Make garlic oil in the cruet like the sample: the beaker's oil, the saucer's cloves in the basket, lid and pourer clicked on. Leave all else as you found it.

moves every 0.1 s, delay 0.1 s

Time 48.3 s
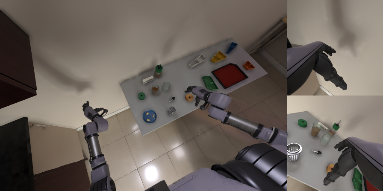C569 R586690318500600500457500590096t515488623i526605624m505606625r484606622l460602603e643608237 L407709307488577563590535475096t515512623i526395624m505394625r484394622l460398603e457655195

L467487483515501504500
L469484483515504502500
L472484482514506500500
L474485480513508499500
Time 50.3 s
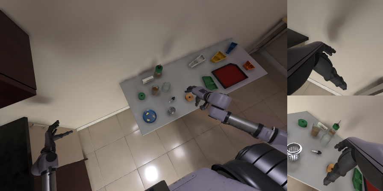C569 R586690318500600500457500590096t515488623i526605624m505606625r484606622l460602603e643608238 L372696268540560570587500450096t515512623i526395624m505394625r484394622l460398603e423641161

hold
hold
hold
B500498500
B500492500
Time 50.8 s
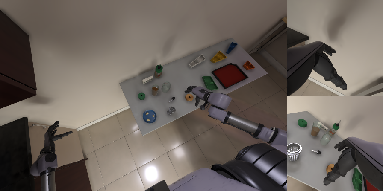C569 R586690318500600500457500590096t515488623i526605624m505606625r484606622l460602603e643608238 L372696267539560569587500451096t515512623i526395624m505394625r484394622l460398603e424641161

B499485500
B499477500
B499470500
L501500501 B499464500
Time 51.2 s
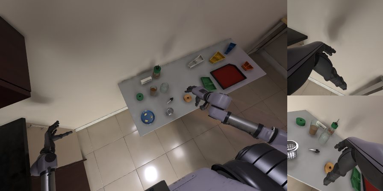C568 R585685321500600500458500591096t515488623i526605624m505606625r484606622l460602603e644603242 L372690271540560569587500450096t515512623i526395624m505394625r484394622l460398603e424636166

B498457500
B498452500
B498447500
B498441500
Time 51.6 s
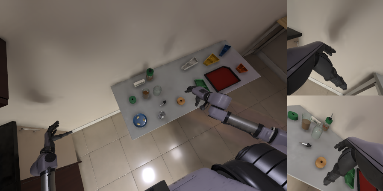C568 R583687323500600500456500590096t515488623i526605624m505606625r484606622l460602603e644606245 L370693271539560570587500451096t515512623i526395624m505394625r484394622l460398603e425639166

B497436500
B497433500
B497430500
B497428500
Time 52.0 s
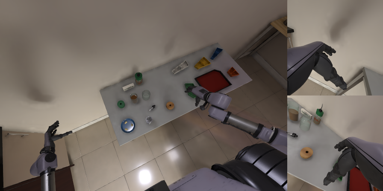C569 R589684316500600500458500591096t515488623i526605624m505606625r484606622l460602603e648602236 L375689268540560569586500449096t515512623i526395624m505394625r484394622l460398603e428635163

B497428500
B497426500
B497427500
B497427500
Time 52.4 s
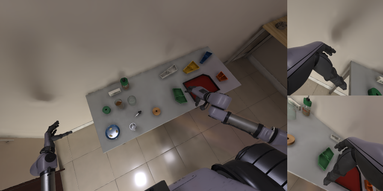C569 R591687320500600500457500590096t515488623i526605624m505606625r484606622l460602603e652605242 L378692270539560569587500451096t515512623i526395624m505394625r484394622l460398603e433638165

B497429500
B497431500
B497433500
B498439500
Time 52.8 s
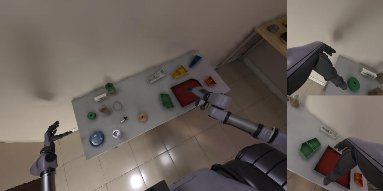C569 R590687320500600500458500591096t515488623i526605624m505606625r484606622l460602603e650605241 L376692271540560569587500450096t515512623i526395624m505394625r484394622l460398603e430638165

B498444500
B498447500
B498453499
B498459499
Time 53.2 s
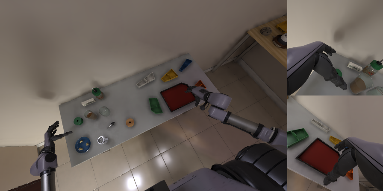C569 R589686320500600500457500590096t515488623i526605624m505606625r484606622l460602603e648605240 L376692270540560569587500450096t515512623i526395624m505394625r484394622l460398603e428638164

B499465500
B499471501
B499478500
B499486500
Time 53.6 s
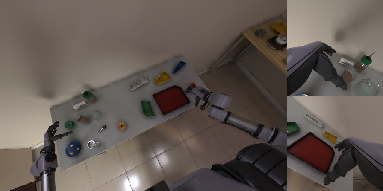C569 R581688320500600500457500590096t515488623i526605624m505606625r484606622l460602603e639606240 L368694269539560570587500451096t515512623i526395624m505394625r484394622l460398603e420639163

B500493500
hold
hold
hold
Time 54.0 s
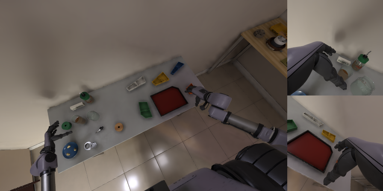C568 R585688321500600500457500590096t515488623i526605624m505606625r484606622l460602603e642606241 L372694270539560570587500451096t515512623i526395624m505394625r484394622l460398603e423640164

hold
hold
hold
R500503500e500503500 L500503500e500503500
R500511500e500511500 L500511500e500511500
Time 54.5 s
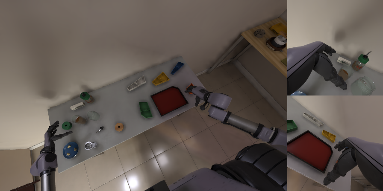C568 R585689321500600500457500590096t515488623i526605624m505606625r484606622l460602603e642607241 L372694270539560570587500451096t515512623i526395624m505394625r484394622l460398603e423640164

R500518500e500517500 L500518500e500518500
R500519500e501519501 L500519500e500520499
R500514500e501514501 L500514500e500515499
R500507500e500507500 L500507500e500507499
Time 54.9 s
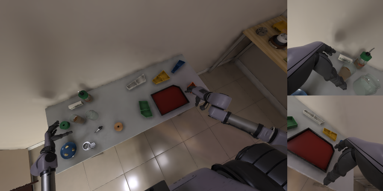C569 R583688317500600500458500591096t515488623i526605624m505606625r484606622l460602603e639606236 L369694268540560569587500450096t515512623i526395624m505394625r484394622l460398603e420640161

Re500502500
hold
hold
L503507505t500499501i500501501m500502500r500502500l500501501
L506513511t500495501i500505501m500505500r500505500l501504502
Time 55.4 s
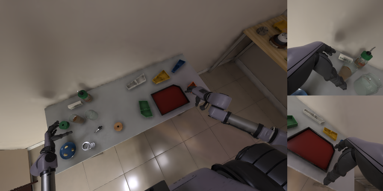C569 R580689320500600500456500590096t515488623i526605624m505606625r484606622l460602603e638607240 L368695266539560570588500452096t515512623i526395624m505394625r484394622l460398603e421641162

L511519518t500492501i499508501m500508500r501508500l501506503
L513522522t500491501i499509500m500510500r501510500l502507503
L514520524t500491500i499506499m500511500r501511500l501506503
L513515524t500495500m500505500r500505500l501506502
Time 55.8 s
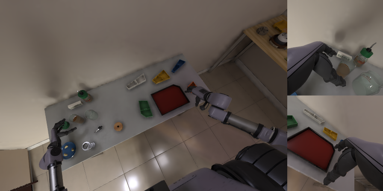C569 R580689320500600500456500590096t515488623i526605624m505606625r484606622l460602603e638607240 L372703274539560570588500452083t515503624i525406627m505403625r485404622l462405607e426647173

L512511522t500495500i500499499m500505500r500505500l501505502
L511508520t500496500i500502499m500503500l500502501
L510506517t500495500i500501500m500501500l500501501
L508504514t500488500i500506500m500503500
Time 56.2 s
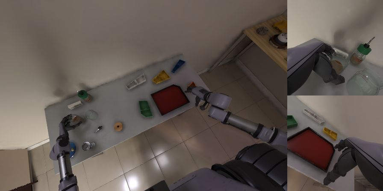C569 R580689320500600500456500590096t515488623i526605624m505606625r484606622l460602603e638607240 L377708284539560570588500452073t515497624i525409625m505410625r485410622l463409608e430649182

L504503507t499500500i500502500m500501500
L501501503t500502500
Li500499500
Lt500498500i500502500m500502500r500502500l501503501
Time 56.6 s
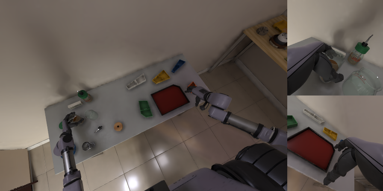C569 R580689320500600500456500590096t515488623i526605624m505606625r484606622l460602603e638607240 L379709287539560570588500452069t515495624i524411625m505411625r485410622l463410609e431650184

Lt500495500i500505500m500505500r500505500l501507501
hold
Lt500496500i500505500m500505500r500505500
Lt500496500i500505500m500505500r500505500l501502499
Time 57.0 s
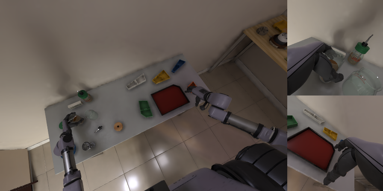C569 R580689320500600500456500590096t515488623i526605624m505606625r484606622l460602603e638607240 L379709287539560570588500452059t515490624i524416625m505416625r486415622l464417610e432650184

Lt500496500i500505500m500505500r500505500l501503500
Lt500496500i500505500m500505500r500505500l501503500
Lt500496500i500505500m500505500r500505500l501505500
Lt500496500i500505500m500505500r500500499
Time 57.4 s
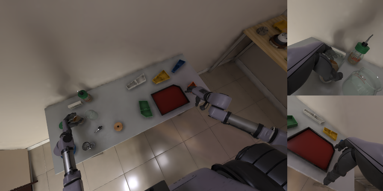C569 R580689320500600500456500590096t515488623i526605624m505606625r484606622l460602603e638607240 L379709287539560570588500452048t515486624i523422625m505422625r486420622l465421610e432650184

Lt500496500i500505500m500505500r500499500
Lt500501500i500505500m500505500l501504500
Li500505500m500501500l501504500
Li500505500l501504500
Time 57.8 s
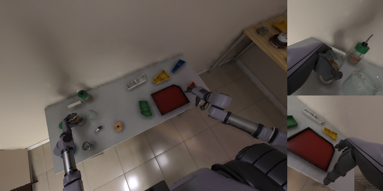C569 R580689320500600500456500590096t515488623i526605624m505606625r484606622l460602603e638607240 L379709287539560570588500452044t515486625i523428625m505426626r486419622l466426609e431650184

Li500505500m500499500l501504500
Li500505500l501505500
Li500505500l501505500
Lt500498500i500501500m500501500l500500499
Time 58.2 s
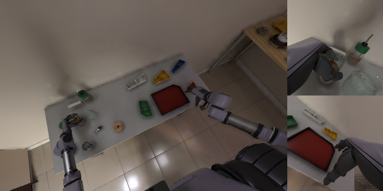C569 R580689320500600500456500590096t515488623i526605624m505606625r484606622l460602603e638607240 L379709287539560570588500452043t515487624i522434626m505425626r486419622l467431610e432650184

Lt501484498i500506498m500504499r500502500l500501500
Lt502470494i499512496m500508498r500503500
Lt503462489i499517494m500510497r500505499
Lt501474494i499514496m500507498l500502500
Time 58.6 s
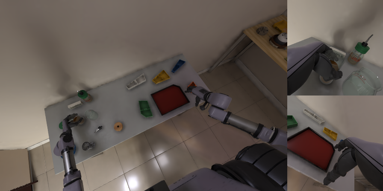C569 R580689320500600500456500590096t515488623i526605624m505606625r484606622l460602603e638607240 L379709287539560570588500452036t516481624i522434625m505427625r486422622l467430610e432650184

Lt500479495i499513496r500503500
Ll500503500
Li499512497
hold
